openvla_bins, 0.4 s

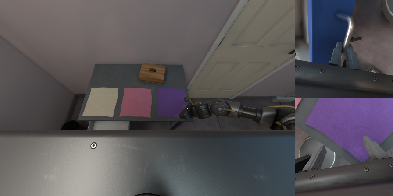R 239 99 770, -30 14 94, 71 -63 32, 88. L -318 454 780, 1 -32 95, 0 95 32, 12. Base. Head 0 63. Camera 1620, 0 -45 -89

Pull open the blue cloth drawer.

128 128 128 128 128 128 204 128 135 125 128 128 128 0 128 128 128 128 128
